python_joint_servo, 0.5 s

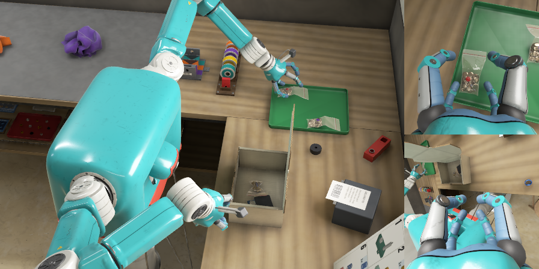R joints 115 96 -84 129 -44 62 9, 337 -205 314, 13 57 -81, -67 -55 -49, 30, tips 0 -22 123, 22 0 123, 0 21 123, -22 0 123. L joints 62 115 -100 114 -147 21 39, 388 631 52, 63 24 -74, 74 -48 47, 77, tips 0 45 123, 45 0 123, 0 -45 123, -45 0 124. Torso joints 419. Base. Camera 570 -1098 1454, -21 69 -69, 96 27 -1
right.servo_j([2.001, 1.679, -1.461, 2.244, -0.774, 1.082, 0.152])
right.gripper.move(0.030)
right.move_thumb(0.000, -0.022, 0.123)
right.move_index(0.022, 0.000, 0.123)
right.move_middle(0.000, 0.021, 0.123)
right.move_ring(-0.022, 0.000, 0.123)
left.servo_j([1.078, 2.000, -1.744, 1.983, -2.563, 0.365, 0.680])
left.gripper.move(0.077)
left.move_thumb(0.000, 0.045, 0.123)
left.move_index(0.045, 0.000, 0.123)
left.move_middle(0.000, -0.045, 0.123)
left.move_ring(-0.045, 0.000, 0.124)
torso.move(0.419)
base.move(0.000, 0.000, 0.000)

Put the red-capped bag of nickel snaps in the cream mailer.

right.gripper.move(0.029)
left.servo_j([1.072, 1.966, -1.770, 1.961, -2.674, 0.360, 0.797])
left.gripper.move(0.068)
left.move_thumb(0.000, 0.040, 0.123)
left.move_index(0.040, 0.000, 0.123)
left.move_middle(0.000, -0.040, 0.123)
left.move_ring(-0.040, 0.000, 0.123)
